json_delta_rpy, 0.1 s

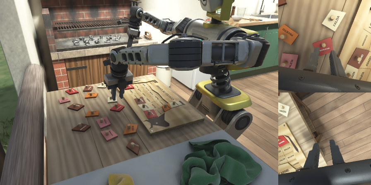R 315 -422 171, 24 -4 -97, -15 -99 1, 25. L 474 -24 69, 5 -25 -97, -98 -22 0, 25. Base. Camera 613 746 498, -26 -84 -47, -95 30 0

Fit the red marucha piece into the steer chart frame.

{}
